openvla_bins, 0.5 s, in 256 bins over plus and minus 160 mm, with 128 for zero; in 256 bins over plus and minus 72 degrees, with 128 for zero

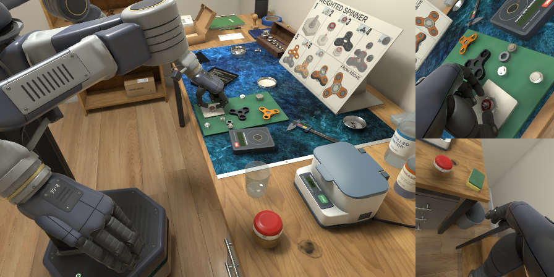R -164 157 457, 5 76 65, 96 14 -23, 96, tips 15 -12 123, 21 106 124, 4 106 125, -13 107 122, -28 104 102. L 16 -105 1010, 5 76 65, -98 -8 16, 13, tips 18 -27 106, 18 -67 107, 6 -43 74, -10 -40 66, -21 -40 59. Base. Camera 594, -5 -76 -65

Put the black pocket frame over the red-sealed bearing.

128 128 128 128 128 128 255 128 128 128 128 128 128 128 128 128 128 128 128 128 128 128 159 122 119 129 146 144 47 127 131 128 127 125 128 128 128 128 128 128 128 128 128 128 128 128 128
